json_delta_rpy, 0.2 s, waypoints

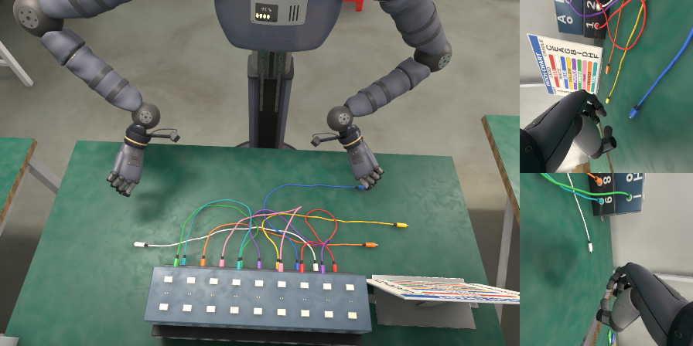R 367 -431 909, 17 -67 -72, 97 24 0, 10, tips 18 30 106, 18 64 107, 6 44 74, -10 40 66, -21 39 60. L 301 316 868, 0 69 -72, -100 0 0, 10, tips 18 -29 106, 17 -65 108, 6 -44 74, -10 -40 66, -21 -39 60. Base. Camera 791 -37 1760, -49 1 -87, -2 100 2

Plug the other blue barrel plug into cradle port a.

{"right": {"position": {"x": 0.0, "y": -0.1, "z": -0.2}, "thumb": {"thumb_x": 0.2, "thumb_y": 0.0, "thumb_z": -0.1}, "index": {"index_x": -0.1, "index_y": -0.2, "index_z": 0.0}, "middle": {"middle_x": 0.0, "middle_y": 0.2, "middle_z": 0.3}, "ring": {"ring_x": -0.1, "ring_y": -0.1, "ring_z": 0.0}, "little": {"little_x": 0.2, "little_y": 0.0, "little_z": 0.0}}, "left": {"position": {"x": 2.9, "y": -9.1, "z": -23.1}, "rotation": {"roll": 0.0, "pitch": 0.0, "yaw": -0.5}, "grip": 0.11, "thumb": {"thumb_x": 0.5, "thumb_y": -0.3, "thumb_z": -0.1}, "index": {"index_x": -0.1, "index_y": 0.2, "index_z": 0.0}, "middle": {"middle_x": -0.1, "middle_y": -0.2, "middle_z": 0.1}, "ring": {"ring_x": -0.1, "ring_y": 0.1, "ring_z": 0.0}, "little": {"little_x": 0.3, "little_y": -0.1, "little_z": 0.1}}}
